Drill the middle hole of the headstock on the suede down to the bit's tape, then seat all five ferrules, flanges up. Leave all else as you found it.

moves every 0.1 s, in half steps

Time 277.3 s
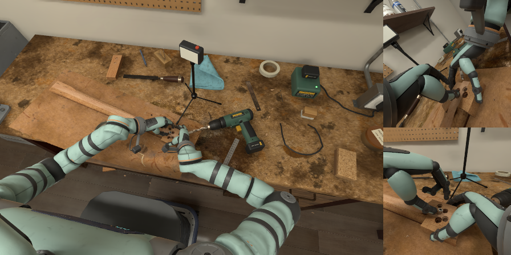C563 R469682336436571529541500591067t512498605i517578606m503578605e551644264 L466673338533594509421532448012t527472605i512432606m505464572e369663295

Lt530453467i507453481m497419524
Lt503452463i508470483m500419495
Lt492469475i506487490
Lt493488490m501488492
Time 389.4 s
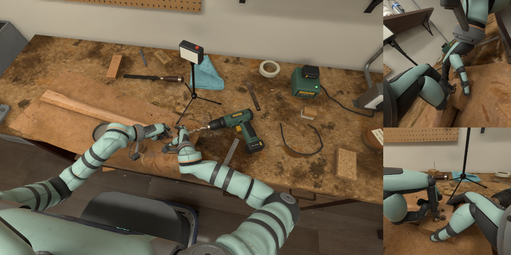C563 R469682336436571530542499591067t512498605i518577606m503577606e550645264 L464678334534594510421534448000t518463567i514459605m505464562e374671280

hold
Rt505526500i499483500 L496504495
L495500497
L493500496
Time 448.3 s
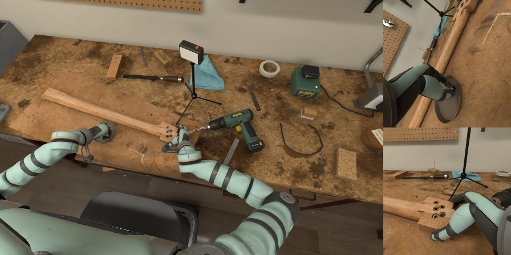C563 R469683336436571530541499591067t512500604i518579606m503579606e550645264 L400685338487598518441507420000t511469605i514452606m505463560e331654271

L498498499
L499496497
L499494497
L499490497
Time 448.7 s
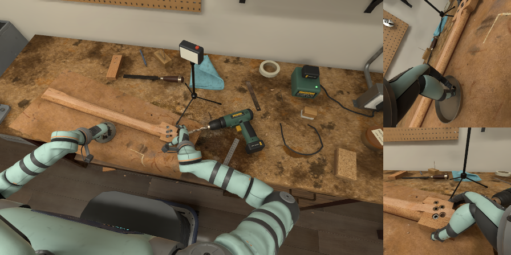C563 R469683337436571530542499591067t512500604i518579606m503579606e550645264 L400684338487598518441507420000t512469605i514452606m505463560e331654271

L501488498
L501486498
L499484497
L499484497
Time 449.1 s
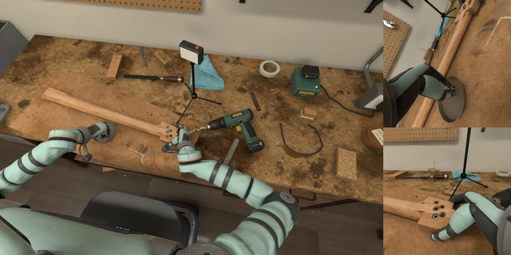C563 R469683336436571530542499591067t512500604i518579606m503579606e550645264 L400682338487598518441507420000t512469605i514452606m505463560e331654272

hold
hold
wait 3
L498494499495496488500
Rt502526500i499480500 L496492500491490475500
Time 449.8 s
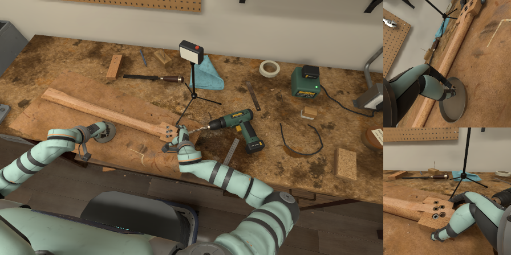C563 R469683336436571530542499591067t512500604i518579606m503579606e550645264 L400681338491598516442508419000t512469605i514452606m505463560e330653272

L493494501489488471500
L493494501489490471500
L495494502489490471500
L495494502489490471500
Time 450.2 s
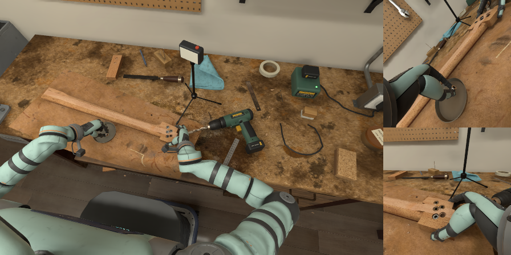C563 R469683336436571530542499591067t512499605i518579606m503579606e550645264 L399680339512599508452513413000t512469605i514452606m505463560e327652267

L493496501488490473500
L496494500488488473500
L495494502489488471500
L495496502489490471500
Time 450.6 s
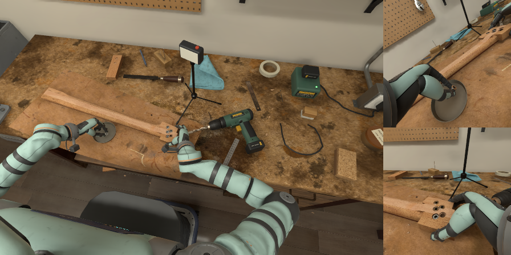C563 R469683336436571530542499591067t512499605i518579606m503579606e550645264 L398679339533594501462514408000t512469605i514452606m505463560e326651263

L494496499489490471500
L494496499489488471500
L496496500488488473500e504506481
L496496500488490473500
